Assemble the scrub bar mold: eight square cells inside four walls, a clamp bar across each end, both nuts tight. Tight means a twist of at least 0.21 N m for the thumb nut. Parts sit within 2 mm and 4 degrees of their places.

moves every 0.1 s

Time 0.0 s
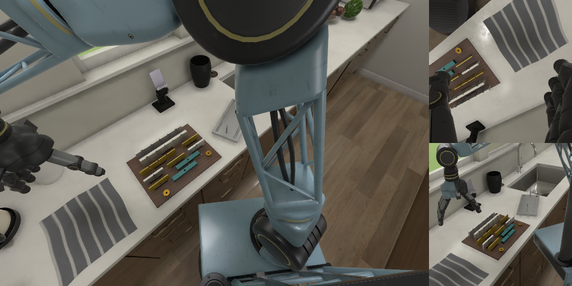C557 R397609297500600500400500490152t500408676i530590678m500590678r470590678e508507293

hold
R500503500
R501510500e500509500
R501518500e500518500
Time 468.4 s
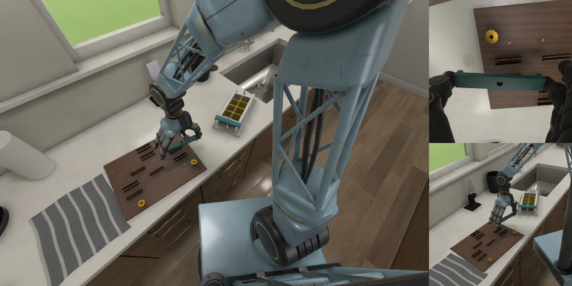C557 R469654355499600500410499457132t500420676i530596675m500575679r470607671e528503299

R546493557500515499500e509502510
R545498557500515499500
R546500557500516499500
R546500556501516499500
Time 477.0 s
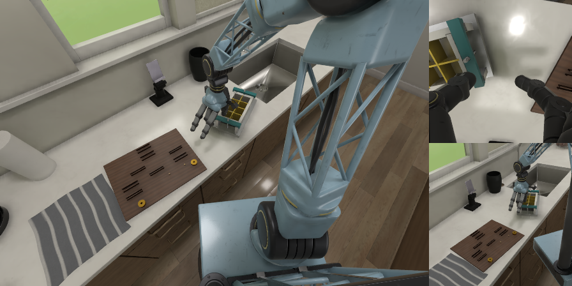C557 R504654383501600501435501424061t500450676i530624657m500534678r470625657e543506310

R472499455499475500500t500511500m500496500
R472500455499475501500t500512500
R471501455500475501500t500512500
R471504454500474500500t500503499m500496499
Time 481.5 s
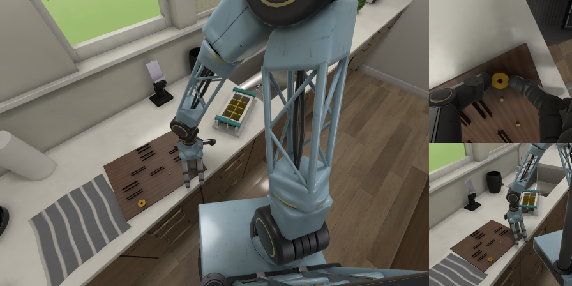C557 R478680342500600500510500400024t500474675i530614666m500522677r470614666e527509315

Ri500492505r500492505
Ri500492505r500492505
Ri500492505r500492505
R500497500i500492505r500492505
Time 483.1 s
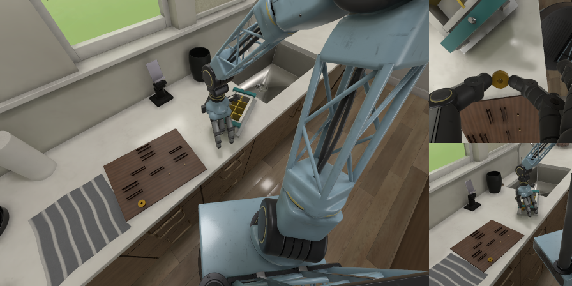C557 R505657376499600500539500408024t500475675i530594676m500522677r470594677e549505308

R516500519501495499500
R516500520501495499500e512505511
R516500520501495500500e522507515
R517500521500495500500e531510518
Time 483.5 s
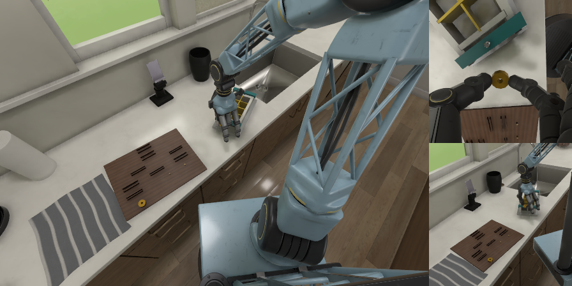C557 R512658384500600500546500411024t500475675i530594676m500522677r470594677e555507313

R519500523500495500500e535513519
R518500522500494500500e537515519
R516499520501495500500e533513516
R512499515501497500500e525510512
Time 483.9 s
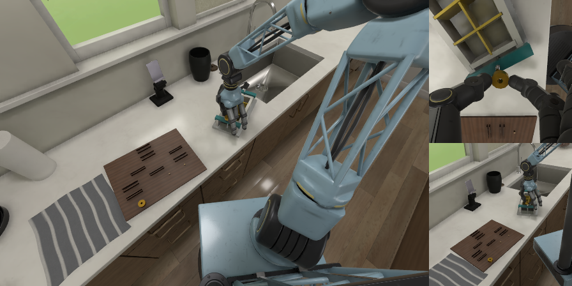C557 R519657392500600500552500415024t500475675i530594676m500522677r470594677e569512320

R507499509501498500500e515506506
Re506503502
R500500500500500500500
hold
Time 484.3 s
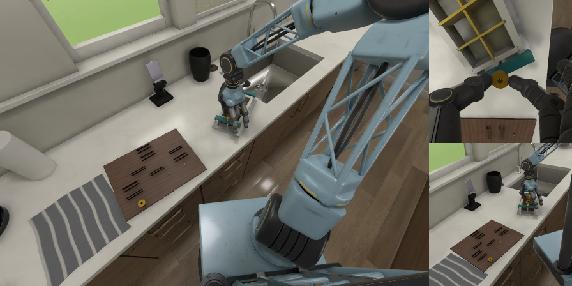C557 R520657393500600500553500415024t500475675i530594676m500522677r470594677e573514322

R500500500
R500500500
R499501500
R497503500e505504506
R498505500e508506507
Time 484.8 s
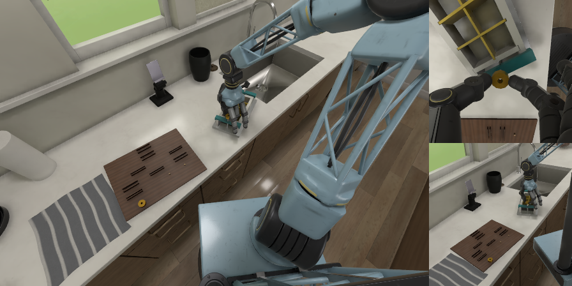C557 R519658393500600500553500415024t500475675i530594676m500522677r470594677e574515323

R500506501e508506507
R500506500e506506506
R500505500e506505506
R500506500e507506506
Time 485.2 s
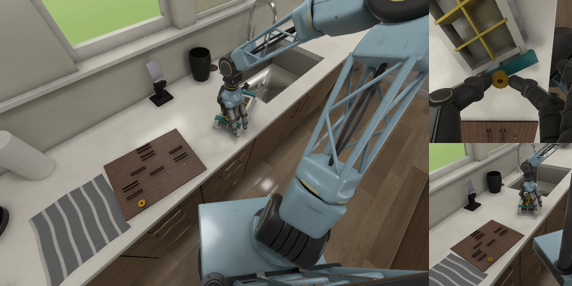C557 R519661394500600500553500415024t500475675i530594676m500522677r470594677e576517325

R500506500e506506506
R500506500e506506506
R500505500e505505506
R500504500
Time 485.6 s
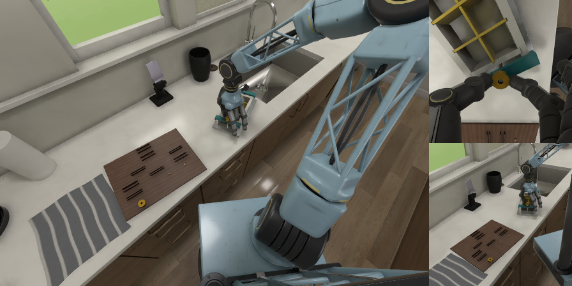C557 R519662394500600500553500415024t500475675i530594676m500523677r470594677e579519327

R500500500
hold
hold
hold
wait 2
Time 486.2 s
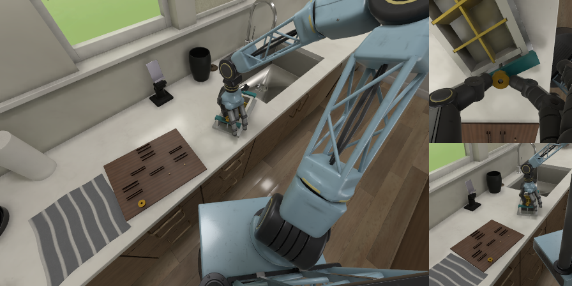C557 R519662394500600500553500415024t500475675i530594676m500523677r470594677e579519327

R499500500500508500500t500509497m500486496
R499500500500517500500t500507498m500488497
R499500500500532500500t500506498m500490497
R499501500500544500500t500505498m500491497
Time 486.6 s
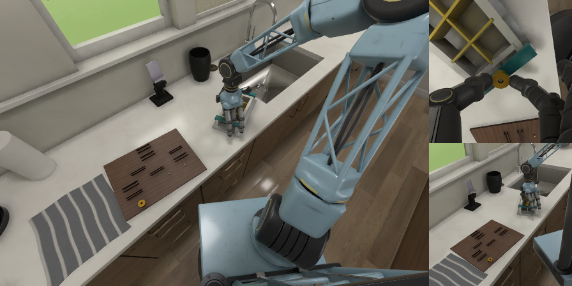C557 R519662394500600500524500403024t500475675i530594676m500523678r470594677e575517326

R499500500500552500500m500492498
R499500500500553500500t500504499
R500500500500552500500m500493498
R500500500500551501500i500501500r500501499
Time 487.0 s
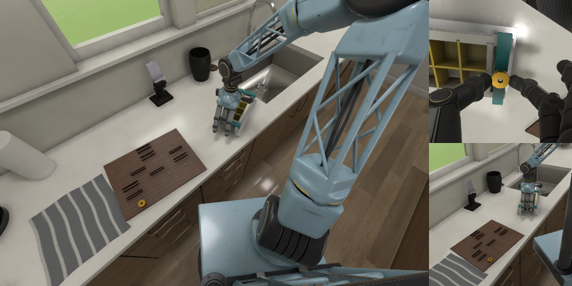C557 R519662394500600500452500412025t500474675i530594676m500522678r470594677e565513323

R500500500500551501500t500504499i500502500m500494498r500502499
R500501500499551500500i500503499r500503499
R499501500499551500500r500503499
R499500500500550500500i500502499r500502499
